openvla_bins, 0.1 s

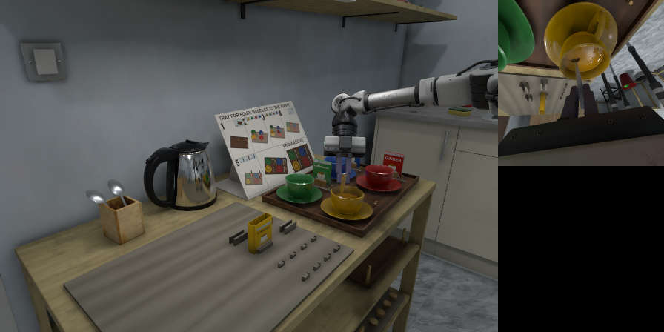R 263 38 893, -10 96 -26, 98 5 -19, 10. Base. Camera 461, -1 -94 -34

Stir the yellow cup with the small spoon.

135 130 124 128 128 128 0 128 128 128
